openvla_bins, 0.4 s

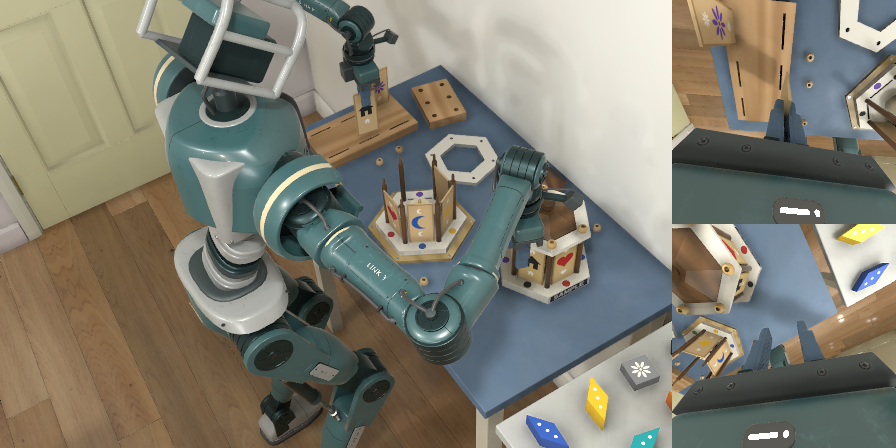R 320 49 1482, 12 66 74, 14 73 -67, 36. L 66 -286 1933, 11 65 76, 34 69 -64, 4. Base. Camera 1413, -12 -66 -74

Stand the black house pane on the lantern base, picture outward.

128 128 128 128 128 128 84 130 141 116 140 165 167 0 128 128 128
